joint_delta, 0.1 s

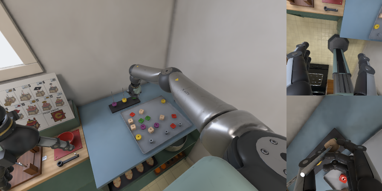R joints 83 23 -115 34 -50 6 -116, 782 -365 81, 35 -9 -93, -66 -73 -17, 0, tips 0 -26 146, 23 15 147, 0 -15 123, -23 -20 110. L joints 138 34 -112 130 -69 34 -85, 389 133 365, 0 0 -100, 0 -100 0, 126, tips 0 76 145, 23 -74 147, 0 -74 147, -23 -74 147. Torso joints 845. Base. Head -32 42. Camera 128 -44 728, 63 -39 -67, -53 -85 0

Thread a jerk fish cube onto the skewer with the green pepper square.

R489496498488511503498500t500502500i500497499m500500500r500500500 B500500500
